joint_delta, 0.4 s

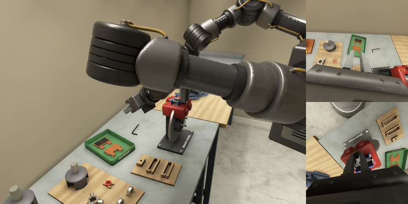R joints 114 -15 -123 75 -56 32 -2, 530 65 245, 1 0 -100, -10 100 0, 17. L joints 119 52 -124 133 -65 -42 -8, 552 354 300, 74 10 -66, 13 -99 0, 19. Torso joints 793. Base. Camera -22 751 687, 66 -59 -46, -68 -74 -3

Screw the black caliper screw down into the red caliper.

R505498493504508502029500 B500500500
